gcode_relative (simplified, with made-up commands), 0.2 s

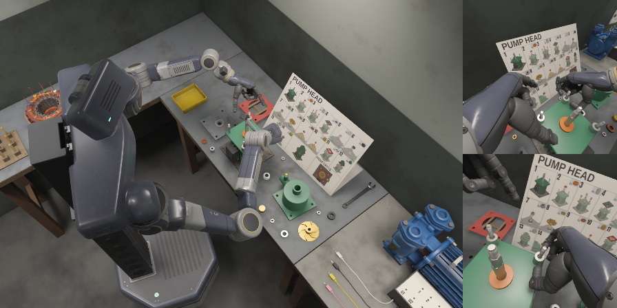R 555 120 137, -10 36 -93, 95 30 1, 18, tips 17 23 106, 17 70 108, 6 43 73, -10 40 65, -22 40 57. L 524 221 221, -3 -63 -77, -100 4 0, 72, tips 15 12 123, 15 -106 124, 7 -44 74, -10 -40 66, -22 -39 59. Base. Camera 198 -695 1466, 13 50 -86, 95 -31 -3

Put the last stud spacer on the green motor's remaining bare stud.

T1 G91 G1 X0.6 Y-16.8 Z23.1
T1 M100 (middle) 0.0 -0.3 1.1
T1 M100 (little) -0.1 0.1 1.1
T2 G91 G1 X0.0 Y0.0 Z0.0 A0.0 B0.0 C0.0 S71.7
